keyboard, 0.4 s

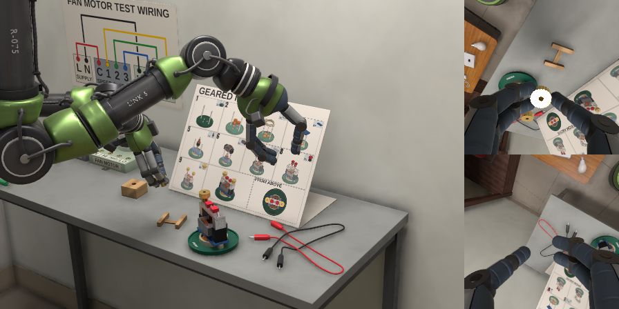R 75 542 1279, 32 94 11, -94 31 9, 28, tips 0 -23 146, 12 22 146, -12 22 147. L -189 708 1546, 34 94 6, 5 -8 100, 17, tips 0 18 145, 12 -16 146, -12 -15 146. Base. Camera 855, -1 39 92, 100 4 0

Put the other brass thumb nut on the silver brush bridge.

R> x1 L> d74 r3 s51 i2 e16 j9 x15
